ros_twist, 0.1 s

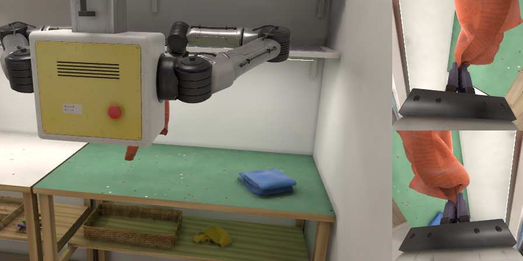R 493 -87 1249, 62 26 -74, 77 0 64, 4. L 492 84 1249, 62 -26 -74, -77 0 -64, 4. Base. Camera -984 -388 1456, 95 13 -29, 14 -99 3

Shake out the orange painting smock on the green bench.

right_twist: {linear: {x: 0.000, y: 0.000, z: 0.000}, angular: {x: 0.00, y: 0.00, z: 0.00}}
right_gripper: {position: 0.006}
left_twist: {linear: {x: 0.000, y: 0.000, z: 0.000}, angular: {x: 0.00, y: 0.00, z: 0.00}}
left_gripper: {position: 0.000}
cmd_vel: {linear: {x: 0.000, y: 0.000}, angular: {z: 0.00}}
